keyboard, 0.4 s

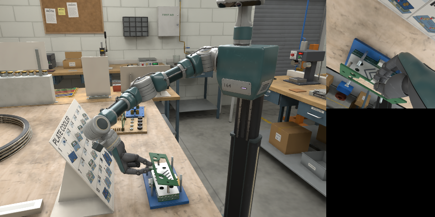R -55 453 708, 98 20 5, -20 98 -6, 0, tips 15 40 125, 24 54 125, 7 53 125, -10 42 56, -22 42 51. Base. Camera 545, 0 32 95, 100 0 0

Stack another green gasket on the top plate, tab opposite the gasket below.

> f12 w2 k2 l2
